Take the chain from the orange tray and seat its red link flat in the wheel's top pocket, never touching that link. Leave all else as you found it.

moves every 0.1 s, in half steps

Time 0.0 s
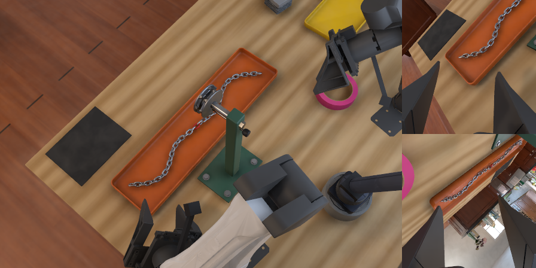C564 R558710380415551488475440424075 L471709315467551579587549505075

hold
R487498503503494499500 L501500507496502498500
R469494505508486497500 L503502521494508495500
R446490505515474496500 L503500535490512493500
R428494505520468496494 L501496547490514493494
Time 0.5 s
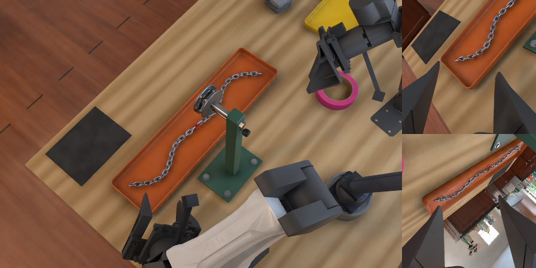C564 R552709381417553483481444419069 L471709319472556578589546498069

R423498502522462495500 L503496553488514492500
R422504504523460494496 L504498555488516492496
R425500503523460494500 L505500554489516490500
R425500503523460494495 L501500552487516491495
R428502502523460494500 L500500549486514493500
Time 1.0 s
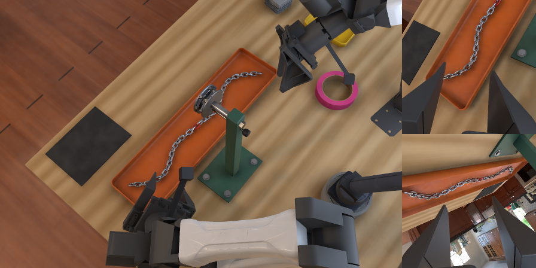C564 R536709382426561470504460408060 L473710330487565574591538482060

R432506502521460493494 L498500548485512495494
R437508502521460493500 L500504545483512494500
R441510502521458493495 L498504544483512494495
R444510501523458494500 L497506541483510494500
R446510500523460494495 L497506541484510496495
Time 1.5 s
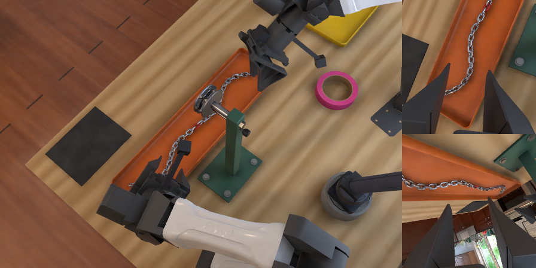C564 R522711383440570461530475408044 L474711338498575566591529469044

R451510500523460494500 L497506538484510496500
R453512501521460493495 L497508538484510496495
R456514503521460493500 L495508538485508499500
R459516502523460494497 L495508538487508500497
R463518502523460494500 L490508538486508502500
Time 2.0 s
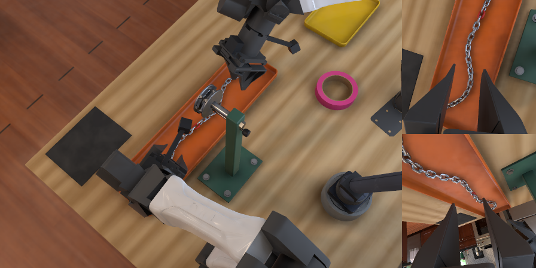C564 R512713383455579458556488418036 L475714345508583555589520458036

R468520502523458494500 L489512535484508501500
R470520503521458493500 L491514531484506501500
R473522505521460493497 L495516524485506499497
R476522504521460493500 L497518521483504498500
R480524504523460494500 L498520517481504497500
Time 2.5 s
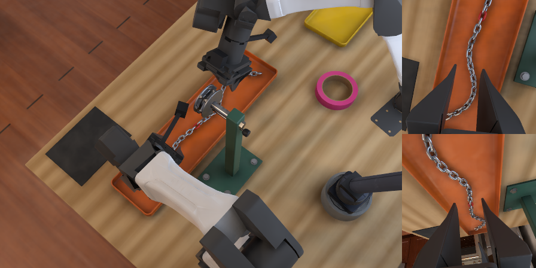C564 R506717384472588461577497437033 L475718350511590543585514450033

R483524503523458494500 L499522515479502497500
R486524502521460493500 L500522513479502497500
R487524503521460493500 L499524511479500497500
R491526505521460493500 L500524509479498498500
R496526504520462492500 L499522506480498499500
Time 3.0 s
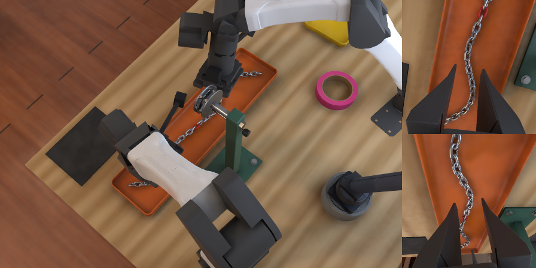C564 R504722385487594469593501462033 L475723352513595529584504446033

R497524501517466493500 L500520504483496498500
R498518499512474495500 L498516504487496498500
hold
R500504500504494497500
R500502500503498499500
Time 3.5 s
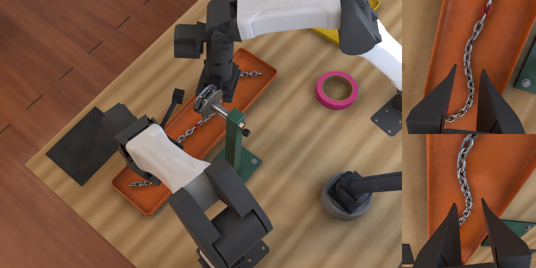C564 R504725385494596474597500475033 L475725352514596523584500446033

R498502499
hold
R495510493 L498506499
R490518484 L499516497
R488532479 L500530496
R489540481 L501544494
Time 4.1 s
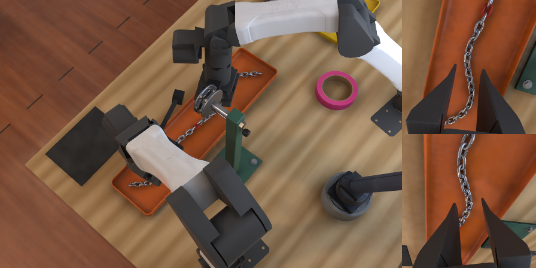C564 R503727383494597475597500476033 L475727352514596523585501447033

R493542488 L501546494
R497538492 L500538496
R500532496 L499530497
R501528498 L496526498
R503522499 L499520497
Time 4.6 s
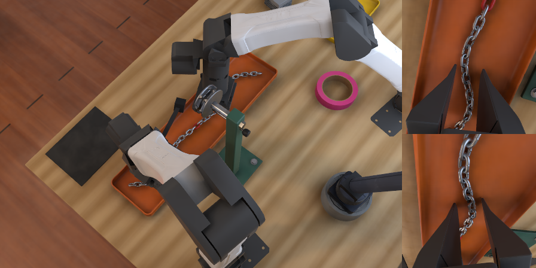C564 R501733381493596475597501476033 L475734351514596523585500447033

L499514497
R503522499
hold
R503520499501500498489 L499512497497500501489
R503516499 L499510497
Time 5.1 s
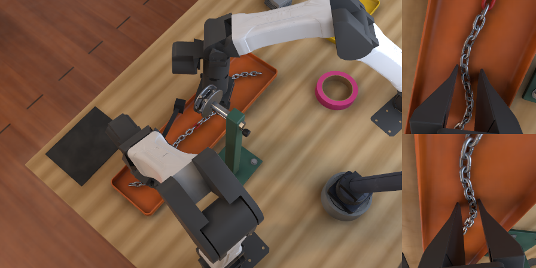C564 R501733381492596475597502476022 L475735351514596523585500447023

R506512496
R506510496500500496478 L496508498497500501478
hold
hold
hold
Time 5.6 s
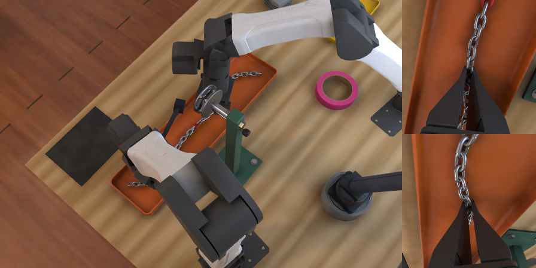C564 R501733381492596475597501476009 L475735351515596523585500447008

R504508497499502497500 L496504498499500502500
R503496499495506497500 L496492500504500502500
R502480496487510498500 L496476500510500503500
R500460496477518502500 L495452502517498502500
R496440500471524505500 L492432503524498501500
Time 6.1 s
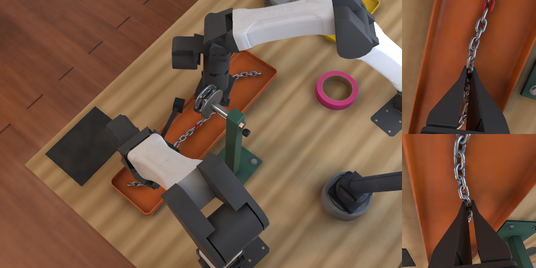C564 R502730381491594467595498469009 L475730352514595528585503447008

R494424504468528506500 L493422501528498503500
R494412504469530509500 L491416500530496503500
R494408504469530509500 L490412502530496503500
R496406503468530506500 L488408501530494503500
R496404504468530506500 L487406498529494505500
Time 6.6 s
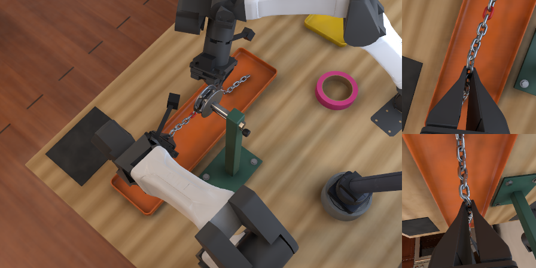C564 R500713381477583449587493451009 L473713352512587548586515452008

R498404504468530506500 L488402496528494507500
R500400504469532505500 L489398495527492509500
R503396504468532502500 L491392491525492508500
R505392503470534503500 L491390487524490510500
R507390504470534501500 L488388483523490512500
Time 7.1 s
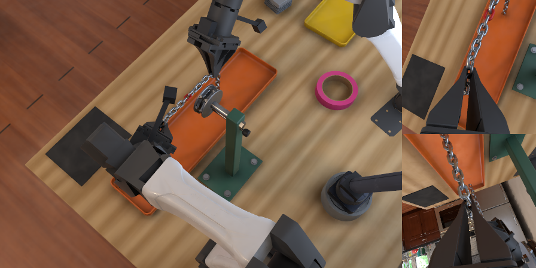C564 R499693379462567436574482436009 L473692350506577563588526460008

R510386503471534499500 L486386478521488512500
R509384504472536497500 L486382475520486514500
R513384500472536493500 L488376470516484517500
R520386496472536488500 L493376465515484519500
R526392493475532488500 L498382459511482519500
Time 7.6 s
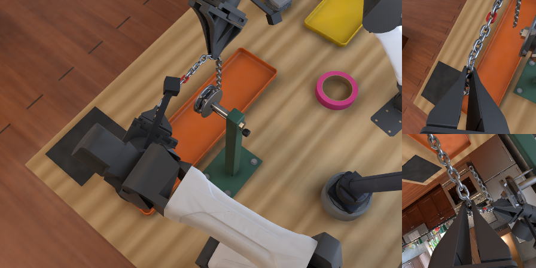C564 R500668374449551431560464429009 L473668345496568574588537470008

R535406488478528485500 L506396456509480518500
R541426485484524483500 L513420455506480519500
R546448485487520480500 L520442454506480519500
R550470485491514478500 L525466454505480516500
R553490484494510477500 L525484454504480515500
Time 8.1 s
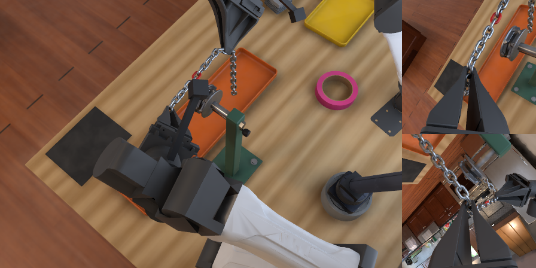C564 R507654365448546428550448431009 L480655336484563576588545481008

R548506488495510478500 L520494461505482513500
R541512498498510481500 L512504470
R528510507 L503506479500488509500
R517508515503508490500
hold
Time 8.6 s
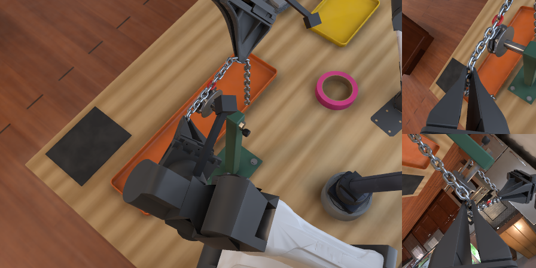C564 R512655362451546426546442433009 L485655332480560577587548486008

hold
R508506520505508494500
hold
hold
R507508521502508492500 L479504494500490504500
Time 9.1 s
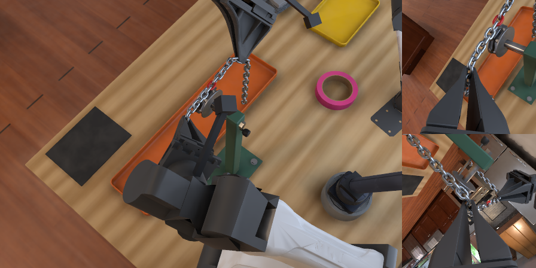C564 R512655361451546426546442433009 L485655332480560578587548486008

R505510522501508489500 L478506496503492499500
R504514524495508487500 L477510497509492491500
R501518525493508483500 L476514499513492487500
R501522525489506481500 L475522501517492479500
R500526527487506480500 L475528501517494475500
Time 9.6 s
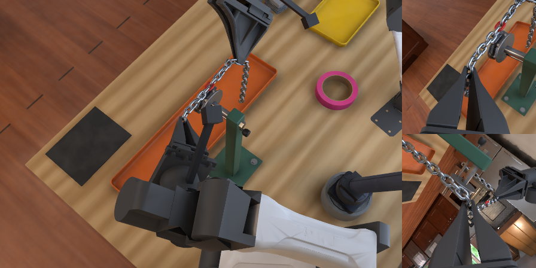C564 R511657362454543422544435438009 L484656333486552584592538492008

R502526528486506478500 L479530501515496470500
R505524527486506478500 L481530502514496467500
R505526527486506478500 L484528501510498471500
R505524527489506481500 L487528500506498474500
R505522525491506482500 L487522498504496478500
